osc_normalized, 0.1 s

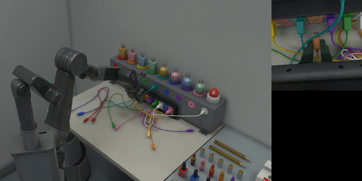R 419 -492 55, 25 -36 -90, -81 -58 1, 15. Base. Camera -969 -167 1068, 81 -18 -55, -20 -98 2

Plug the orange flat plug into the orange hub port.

[0.012, -0.029, 0.002, 0.000, 0.000, 0.000, 1.00, 0.000, 0.000, 0.000]
